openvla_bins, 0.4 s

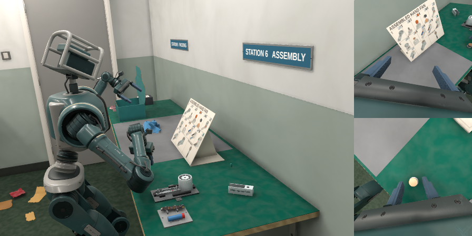R -153 220 1550, 17 78 61, 96 3 -29, 48. L -259 -138 1912, 83 55 -5, -46 64 -62, 110. Base. Camera 694, -7 -96 -28

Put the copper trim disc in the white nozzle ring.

128 129 129 128 128 128 111 128 128 128 128 128 128 255 128 128 128
